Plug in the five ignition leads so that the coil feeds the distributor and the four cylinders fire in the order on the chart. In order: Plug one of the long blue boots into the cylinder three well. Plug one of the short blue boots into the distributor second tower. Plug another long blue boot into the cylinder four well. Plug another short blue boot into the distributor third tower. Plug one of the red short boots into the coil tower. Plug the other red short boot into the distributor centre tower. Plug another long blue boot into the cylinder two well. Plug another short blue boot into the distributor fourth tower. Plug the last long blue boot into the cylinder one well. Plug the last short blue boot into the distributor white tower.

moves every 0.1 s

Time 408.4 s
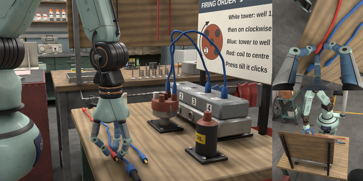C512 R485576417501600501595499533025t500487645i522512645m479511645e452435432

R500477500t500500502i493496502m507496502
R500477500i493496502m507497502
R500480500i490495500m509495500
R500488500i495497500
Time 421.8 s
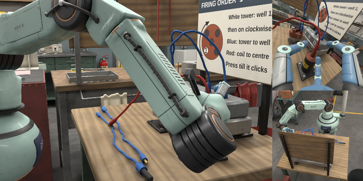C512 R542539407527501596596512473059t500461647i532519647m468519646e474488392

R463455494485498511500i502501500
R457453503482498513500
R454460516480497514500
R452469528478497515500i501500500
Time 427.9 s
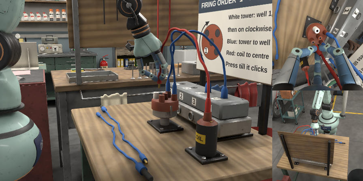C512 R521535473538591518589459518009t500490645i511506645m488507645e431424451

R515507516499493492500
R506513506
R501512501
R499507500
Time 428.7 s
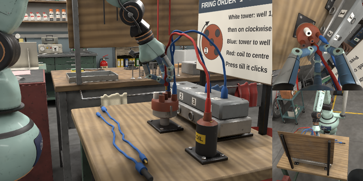C512 R525539478543588519585453524009t500490645i511506645m488507645e435426453

R499504503498500504500t499525483i469484475m532484474
R499505502498500503500t499525483
R500504500t499524484
R500504499
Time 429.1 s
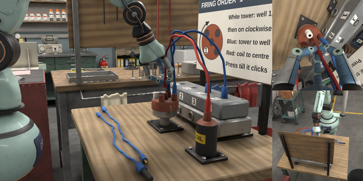C512 R525541478540590517587457525008t500491645i511507645m488507645e437426453

R500504500t499519488i474487481m527486480
R500504500t499516490i477489485m524488484
R500504500t499516490
R500506500t499518489i476488483m526487482
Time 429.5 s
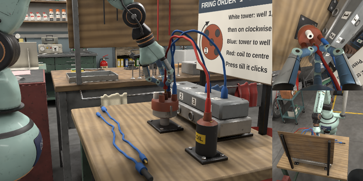C512 R525543478540590517587457525008t500490645i511507645m487507645e438427454

R500509500t499520487i473486480m529486479
R500510500t499521486i471485478m530485477
R500511500t499524484i469484474m533483473
R500510500t499523484
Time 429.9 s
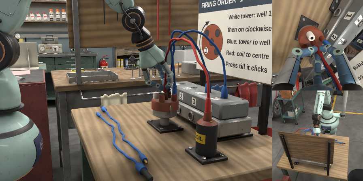C512 R524546478541590517586456525008t500491644i511508645m488508645e440428454

R500511500t499522485i469483474m532483474
R501511501t499522485
R501510501t500522485i469481474m531481475
hold
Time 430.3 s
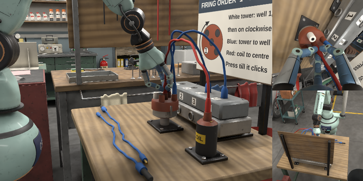C512 R524547478541589517586456525008t500492643i510508645m488508645e441428454

hold
R501506501
R501503501
R501500501
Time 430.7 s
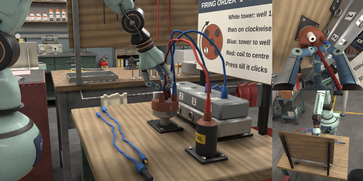C512 R524546478541590517586456525008t500492644i510507645m487508645e440428454

R501498501
hold
Rt500519488i475485481m526486481
hold
Rt500522485i472484478m529485478
Rt500518489i477487484m524487484
Rt500506497i492495496m509495496
R500500500t500499500i501500500m499500500
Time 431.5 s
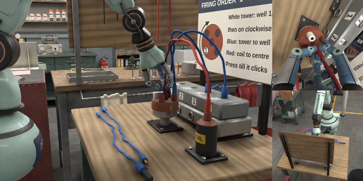C512 R525546478540590517587457525010t500489645i511507646m486507646e440428454

Rt500497500i502501500m497502500
R500500500t500496500i503502500m497502500
R500496500
R498490499t500498500m499501500
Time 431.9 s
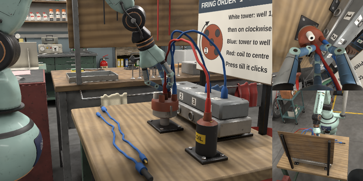C512 R525545478540590517587456525017t500485645i514508646m483509646e440428454

R494481498t500496500i502501500
R491474496t500496501i503501501m500501501
R491476496t500496501i503501501m499501501
R494482497i502501501
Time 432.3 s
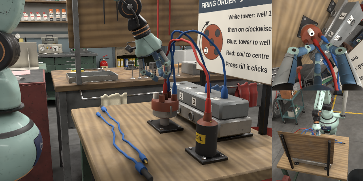C512 R521536477540590517587456525022t500481646i517509646m483510646e431424452

R498491499
R500497500t500499500
hold
R500500500
R499500501500500501500t500493500i506504500m495503500
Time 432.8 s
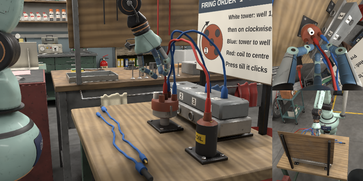C512 R521533476540590517587457525024t500480646i517510647m483510646e429423451

R493503505502505504500t500482500i516510500m484509500
R487506511505510508500t500477500i520512500m480512500
R480509517507516512500t500483500
R475511522507520515500
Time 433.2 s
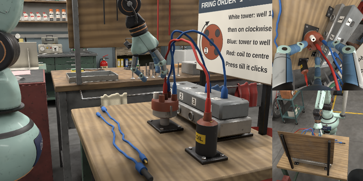C512 R515536481532593518594466509066t500458646i535520647m465520647e430423452

R473512523507522517500
R473511523507522517500
R473511522508522517500
R473512521509522517500
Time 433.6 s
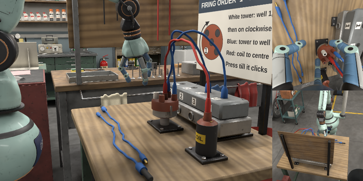C512 R503541491515597520596491474072t500456646i538522647m462522647e431424455

R473513521510522517500
R473512521510521517500
R474512520511520517500
R474512519513520517500
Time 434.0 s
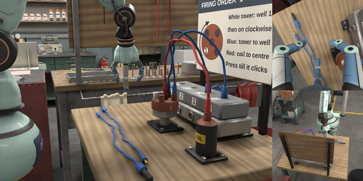C512 R490546501499595532582520446072t500456646i538522647m462522647e435426457

R476512518513519517500
R476512517514518518500
R476512517515518519500
R476513518514517519500
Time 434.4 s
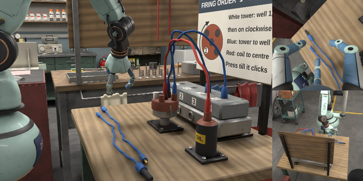C512 R479551509486584553555551433072t500456646i538522647m462522647e440429458

R476516518513515520500
R477521519512514520500
R483527518509510514500
R488531515506505508500
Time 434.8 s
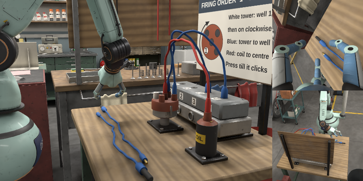C512 R470559518478569569525572435072t500456646i538522647m462522647e452437463

R493528510503502504500
R496522507501501501500
R498512504
hold
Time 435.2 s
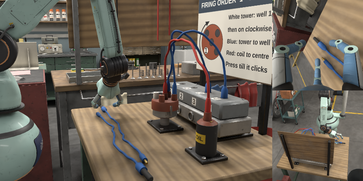C512 R468569522477566571521575437072t500456646i538522647m462522647e460444467

hold
R498511503t500506500i495497500m505497500
R496523507t500512500i490494500m510494500
R496524508500499500500t500512500i490494500m510494500
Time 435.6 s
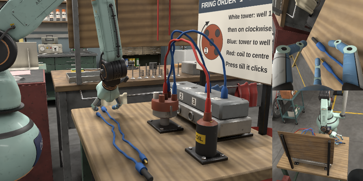C512 R467573523477566571521575437063t500461646i534520647m466520647e463448470

R497519507t500512500i489494500m510494500
R498512504t500511500i489494500m511495500
R499508502t500511500i489496500m511497500
Rt500512500i489498501m511498501
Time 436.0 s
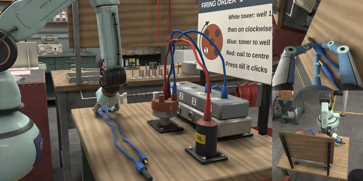C512 R466578525477566571521575437034t500474646i523508646m477509646e466452473

R500504501t500502499i496503500m503503500
Rt500506497i491500497m508500497
R500502501t500504497i494501497m505502498
R500498501t500506498i493501498m505501499
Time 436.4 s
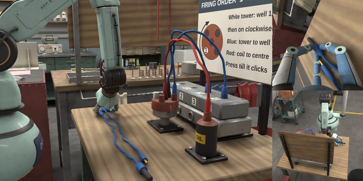C512 R466579525477566571522575437020t500480645i517505645m484506644e466453473

R500494500t500506498i493500498m505500499
R500490500i492497497m507498497
R500486500i491495496m509496496
R500480500t500504499i490494495m510495495
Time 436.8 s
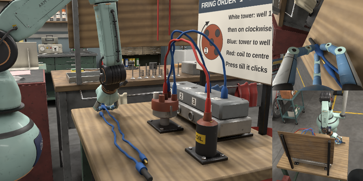C512 R466575525477566571521575437018t500484644i516506645m484507645e464449472

R500476500i489495495m511495495
R500477500t500506498i488495494m511495494
R500481500t500506497i487495494m512494494
R500488500t500507497i486494493m513494493
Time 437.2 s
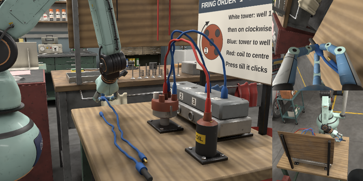C512 R466566525477567571521575437017t500484645i516505645m484506645e457442469

Rt500507496i485493492m514493492
Rt500508496i484493491m516493492
Rm516493491
hold
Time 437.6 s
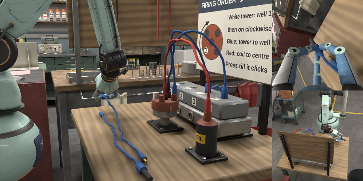C512 R466564525477566571521575437016t500485644i515505645m484506644e456441468

R500498501500499500500t500510495i481492489m518491490
R501486505501495499500t500511495i480491488m519491489
R502471509502489498500t500511494i479491487m520490488
R502455514503485495500t500512494i479490487m521490487
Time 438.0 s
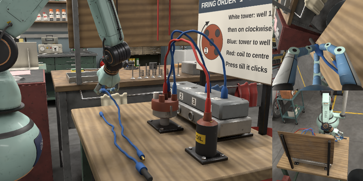C512 R466556528470566569530575441015t500485644i515505644m484506644e452438467

R502444518503483492500i478490486m522490487
R501439520502483489500t500513493i477490485m523489485
R501439521500483488500
R501438521499483486500
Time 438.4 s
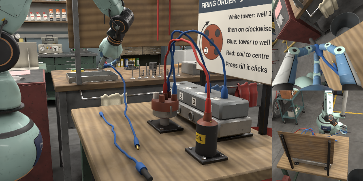C512 R467529536465571562557568453015t500485644i515504644m484505644e437428463

R501438521499484485500
R501438520498485485500
R504440518496488484500
R518446510495493484500
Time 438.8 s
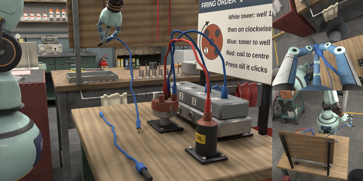C512 R469503544473581551579549464015t500485644i515504644m484505644e425423459

R532458500493499486500
R545481489488505489500
R552504480483508492500
R553517476481510495500
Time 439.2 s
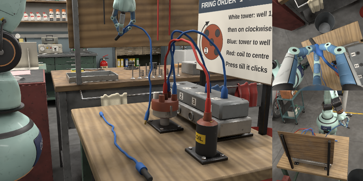C512 R489498537489593534582528450015t500485644i515504644m484505644e428424461

R552521474480511495500
R551523474480511494500
R552524473479512493500
R551524474480513492500
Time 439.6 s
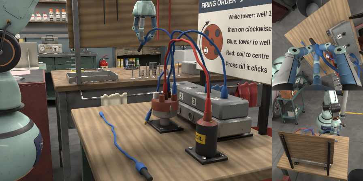C512 R512507525500600507573504432015t500485644i515504644m484505644e440431469

R552525474480513491500
R551526474480513491500t500512494i476491485m524490485
R552526474480514490500
R552526474480514488500
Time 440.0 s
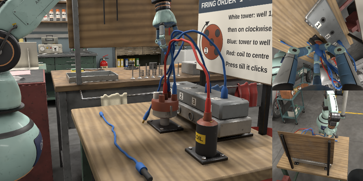C512 R535516513512596476556474421015t500485644i515504644m485505644e454444478

R551527474480514487500
R548528475481513486500
R543528478483512486500
R527526486488507491500
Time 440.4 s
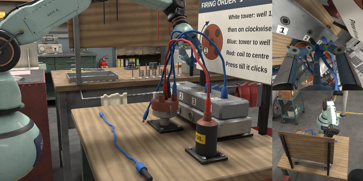C512 R553525503521585452535447423015t500485644i515504644m485505644e468463486

R511524493494502496500
R502519497
R500514499i475492485
R500508500
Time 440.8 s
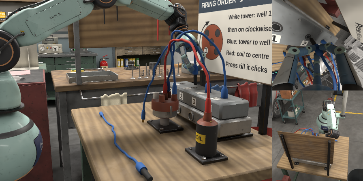C512 R556533501523582447531442425015t500485644i515504644m485505644e470468487

hold
hold
Rm524490484
hold
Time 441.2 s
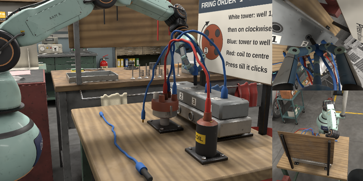C512 R556534501523582447532442425015t500485644i515504644m485505644e470468487

hold
hold
hold
R500502501502500502500t500515492i472490480m528488480
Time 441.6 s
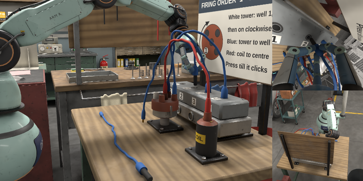C512 R556534501523582447532443425015t500485644i515504644m485505644e470468487

R500504502503500504500t500518490i468488476m531486476
R500505502502500503500i468487476m532486475
R500504501501500502500t500518490
R500503500
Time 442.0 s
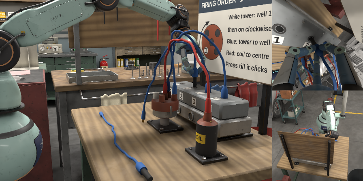C512 R556536502520584450534446423014t500486644i515504644m485505644e471470487

R500503500i468488476
R500504500
R500505500
R500507500
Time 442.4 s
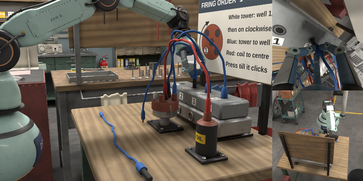C512 R556538502520584450534446423014t500486644i515504644m485505644e472470487

R500510500
R500513500
R500515500
R500516500t500517490m533486474
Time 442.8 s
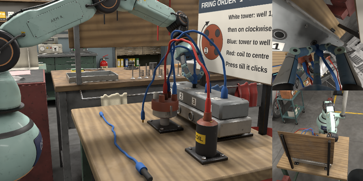C512 R556543502520584450534446423013t500487644i515505644m485506644e472472488

R500516500
R501517499
R501516499
R500514499t500515492i467487476
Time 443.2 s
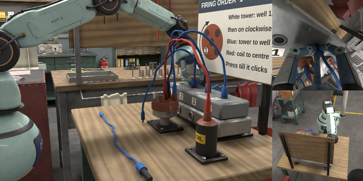C512 R556547502520584450534446423013t500488643i515505644m485506644e473473488

R500512500
Rt500519488i469485478m530485478
R501511499
hold
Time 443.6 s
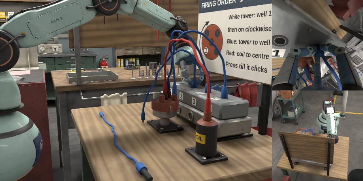C512 R556547502521584450534446423013t500490642i515506644m485507644e473474488

hold
R501507498
R501504498
R501501499
R501498499
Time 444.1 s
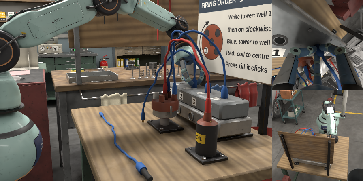C512 R556547502520584450534446423013t500489643i515506644m485506644e473473488

R501498499500500500500
hold
hold
R500500499t500510495i483493491m517492491
R500501499t500501500i499500500m501500500
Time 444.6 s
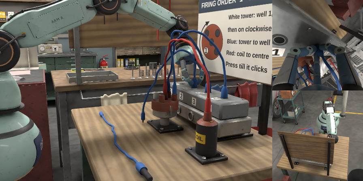C512 R556546502520584450534446423013t500488643i515505644m484506644e473473488

Rt500498500i501501500m498501500
R501500499t500496500i503502500m497502500
R500496500t500488500i509506500m491506500
R499491502t500475502i519514501m481514501
